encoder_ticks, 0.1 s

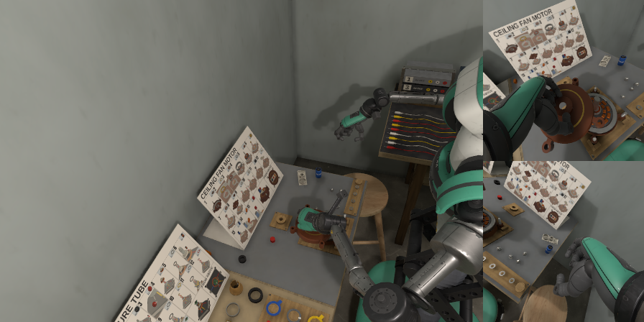R joints -20 54 13 121 59 -59 10, 398 -321 187, -3 17 -99, 98 17 0, 24, tips 16 20 107, 16 74 108, 6 44 74, -10 40 66, -22 39 60. L joints 61 60 -89 116 43 -36 67, 430 93 156, -9 -37 -93, -97 24 1, 24, tips 16 -20 107, 17 -72 108, 7 -45 62, -10 -42 56, -22 -41 51. Torso joints 358. Base. Camera 238 836 1235, 37 -62 -70, -91 -39 -13
1820,2665,2199,3421,2724,1377,2161,24,16,20,107,16,74,108,6,44,74,-10,40,66,-22,39,60,2745,2726,1034,3363,2535,1641,2805,24,16,-20,107,17,-72,108,7,-45,62,-10,-42,56,-22,-41,51,358,0,0,2048

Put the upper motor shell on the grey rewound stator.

1818,2664,2200,3421,2724,1378,2160,24,16,20,107,16,74,108,6,44,74,-10,40,66,-21,39,59,2744,2724,1043,3370,2531,1623,2829,8,17,-33,103,18,-60,103,7,-45,62,-11,-42,57,-21,-41,52,358,0,0,2048
